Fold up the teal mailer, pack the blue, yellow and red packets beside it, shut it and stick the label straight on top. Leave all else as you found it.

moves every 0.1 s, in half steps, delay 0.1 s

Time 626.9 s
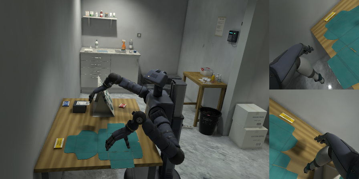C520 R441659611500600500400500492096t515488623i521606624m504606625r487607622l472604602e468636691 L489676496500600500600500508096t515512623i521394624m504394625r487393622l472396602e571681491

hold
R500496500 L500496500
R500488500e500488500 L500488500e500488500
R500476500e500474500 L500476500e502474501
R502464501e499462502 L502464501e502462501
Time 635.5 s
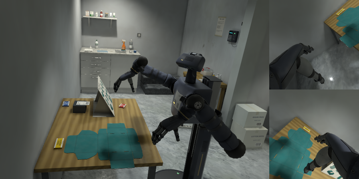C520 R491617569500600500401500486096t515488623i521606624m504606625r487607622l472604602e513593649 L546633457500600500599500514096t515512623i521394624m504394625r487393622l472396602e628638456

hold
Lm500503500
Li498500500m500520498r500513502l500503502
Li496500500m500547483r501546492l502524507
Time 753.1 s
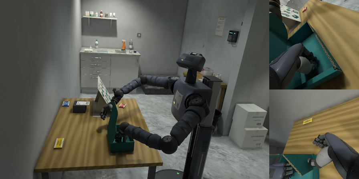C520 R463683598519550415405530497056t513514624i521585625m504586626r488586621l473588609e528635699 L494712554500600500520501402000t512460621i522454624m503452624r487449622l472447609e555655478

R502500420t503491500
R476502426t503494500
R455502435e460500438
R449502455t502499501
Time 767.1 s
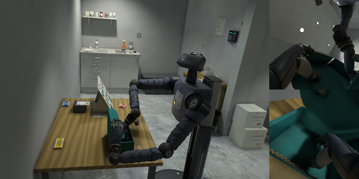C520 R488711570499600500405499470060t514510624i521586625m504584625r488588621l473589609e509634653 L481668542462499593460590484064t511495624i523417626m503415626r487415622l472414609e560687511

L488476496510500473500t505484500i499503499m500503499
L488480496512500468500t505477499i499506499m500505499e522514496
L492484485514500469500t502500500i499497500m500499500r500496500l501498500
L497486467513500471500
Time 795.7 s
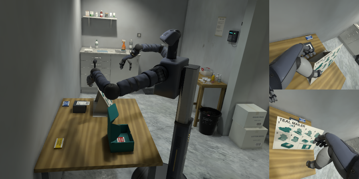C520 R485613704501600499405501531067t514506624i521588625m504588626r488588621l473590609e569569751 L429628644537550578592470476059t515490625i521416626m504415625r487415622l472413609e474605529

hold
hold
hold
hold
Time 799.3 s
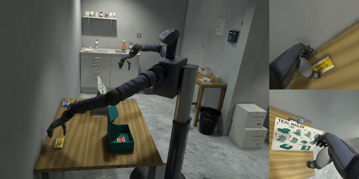C520 R484612704501600500405501531067t514506624i521588625m504588626r488588621l473590609e567569752 L384697550501600500598499518067t515494625i521412626m504412625r487411622l472410609e476614528

hold
L500498500
hold
L500506500
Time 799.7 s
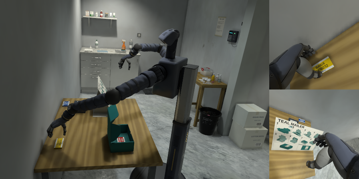C520 R484612704500600500405501531067t514506624i521588625m504588626r488588621l473590609e567569752 L384697551500600500598500517067t515494625i521412626m504412625r487411622l472410609e476613528

L504538500
L507568499500498500500
L505572498
L500554500
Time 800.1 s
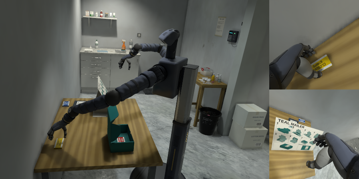C520 R484612704500600500405500531067t514506624i521588625m504588626r488588621l473590609e567569752 L385704550500600500598500518067t515494625i521412626m504412625r487411622l472410609e475617531

L500528500
hold
hold
hold
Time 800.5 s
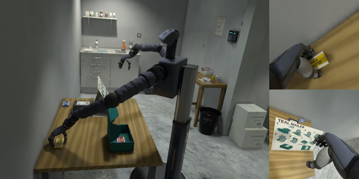C520 R484612704500600500405501531067t514506624i521588625m504588626r488588621l473590609e567569752 L385712550500600500598500518067t515494625i521412626m504412625r487411622l472410609e474621534

L500500500t500498500i500503500m500504500r500504500l500503500
Lt500497500i500504500m500505500r500505500l500504500
Lm500505500r500505500l500503500
Lt500497500i500504500m500505500r500505500l499500499
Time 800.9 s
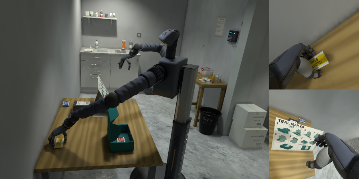C520 R484612704500600500405501531067t514506624i521588625m504588626r488588621l473590609e567569752 L385711550500600500598500518063t515493625i521414626m504415625r487414622l473414610e475621534

Lt500497500i500504500m500505500r500505500l499498498
Li500504500m500505500r500505500l499497498
Lt500497500i500505500m500505500r500505500l499493498
Lt500497500i500505500m500505500r500505500
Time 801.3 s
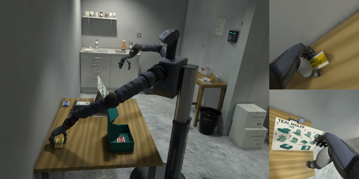C520 R484612704500600500405501531067t514506624i521588625m504588626r488588621l473590609e567569752 L385711550500600500598500518055t515489625i521419626m504421625r487420622l473416610e475621534

Lt500496500i500505500m500505500r500505500
Lt500496500i500506500m500505500r500505500
Lt500500499i500506500m500499500r500505500
Li500503500m500499500r500501500
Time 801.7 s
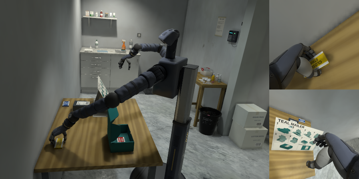C520 R484612704500600500405501531067t514506624i521588625m504588626r488588621l473590609e567569752 L385711550500600500598500518047t515488625i521425626m504425625r487426622l472409609e475621534

Lt500494499i500502499m500501499
Lt500488499i500503499m500504499r500501500l500501500
Lt500485499i500505499
Lt500487499
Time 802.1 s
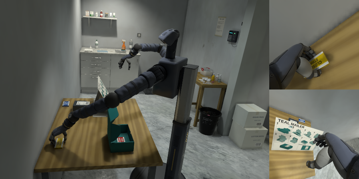C520 R484612704500600500405501531067t514506624i521588625m504588626r488588621l473590609e567569752 L385711550500600500598500518047t515488624i521426625m504426625r487426622l472410609e475621534

L500498500i500507499m500504500l500502500
L500486500r500503499
L500468500m500504499
L500444500l500501500
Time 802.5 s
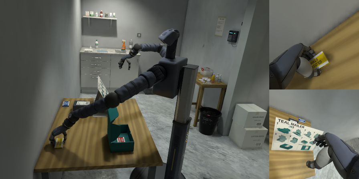C520 R484612704500600500405501531067t514506624i521588625m504588626r488588621l473590609e567569752 L385711550500600500598500518045t516486624i521426626m504426626r487427622l472412609e475621534

L504426505500502500500
L516420529500510500500
L531424557500520500500l500501500
L537428572500526500500
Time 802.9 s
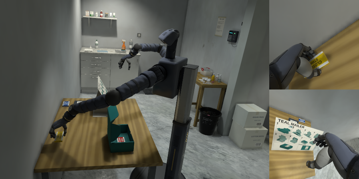C520 R484612704501600500405501531067t514506624i521588625m504588626r488588621l473590609e567569752 L386697553500600500599500516045t516486624i521426626m504427625r487427622l472413609e477613526

L538428573501526498500
L539430571501526498500
L538428573501526498500l500501500e506468485
L538428573501526498500
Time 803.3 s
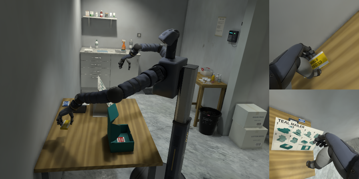C520 R484612704501600500405501531067t514506624i521588625m504588626r488588621l473590609e567569752 L394681568500600500600500497045t516487624i521426626m504427625r487427622l472414609e480606521

L537428572500526500500
L537428572500526500500
L538428570501526498500t499488499l500501500
L539428571501526498500
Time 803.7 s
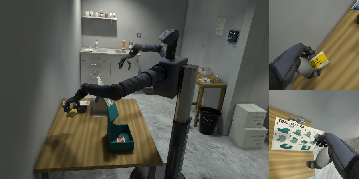C520 R484612704501600500405501531067t514506624i521588625m504588626r488588621l473590609e567569752 L402666583499600500598500478045t516487624i521426626m504427625r487427622l472415609e480602519

L538428573500526500500
L537428572500526500500
L537428572501526498500r501502500l500501500
L537428572501526498500
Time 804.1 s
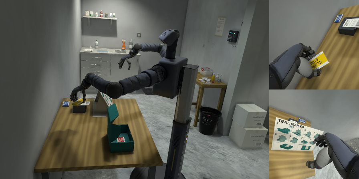C520 R484612704500600500405501531067t514506624i521588625m504588626r488588621l473590609e567569752 L410650598500600500592500460045t515487624i521427626m504427625r487427622l472416609e478600521

L538428570500526500500e473484529
L539428571500526500500e471482532
L537432567500524500500e472488535
L523458542500514500500l500501500e481496526
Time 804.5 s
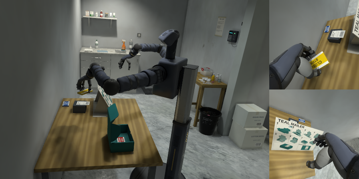C520 R484612704501600500405501531067t514506624i521588625m504588626r488588621l473590609e567569752 L418635613500600500582500443045t515487624i521427626m504427625r488427622l472417609e472597527

L508484515
hold
hold
hold
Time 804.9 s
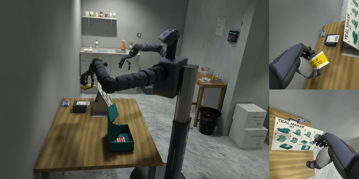C520 R484612704500600500405501531067t514506624i521588625m504588626r488588621l473590609e567569752 L421630619500600500578500438045t515487624i521427626m504427625r488427622l472418609e470597530

Ll500501500
L500500500 B500500502
B500500508
B500500516
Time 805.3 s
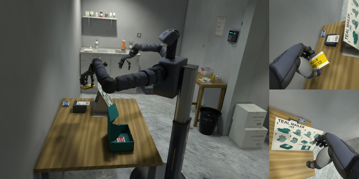C520 R484612704500600500405501531067t514506624i521588625m504588626r488588621l473590609e567569752 L421630619500600500579500438045t515487624i521427626m504427625r488427622l472418609e470597530

B500500526
L500500496 B500500535
R499500497 B500500543
R499500497 B500500549
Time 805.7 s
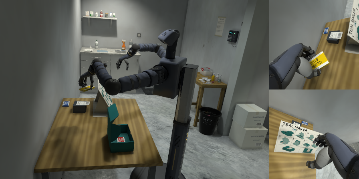C520 R478612697500600500403501525067t514506624i521588625m504588626r488588621l473590609e557569751 L421630608500600500583500444045t515487624i521427626m504427625r488427622l472419609e477597523

R499500497 L501500498 B500500556
B500500563
B500500569
B500500573
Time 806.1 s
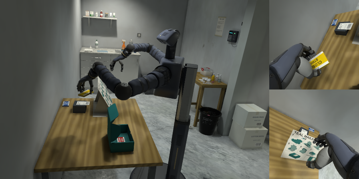C520 R467612679501600500400501508067t514506624i521588625m504588626r488588621l473590609e536569745 L425630582500600500591500458045t515487624i521427626m504427625r488427622l472419609e494597507

R501498498 L501500498 B500500577
R501498498 B500500580
B500500582
B500500584
